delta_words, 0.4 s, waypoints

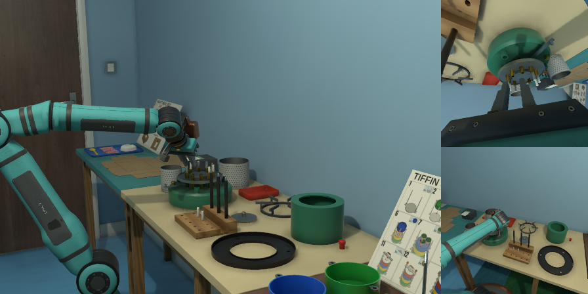R -119 432 1863, 26 76 59, -91 0 40, 22. Camera 614, 0 20 98, 100 2 0

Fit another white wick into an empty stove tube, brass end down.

R right 30 down 73 near 133 cw 7
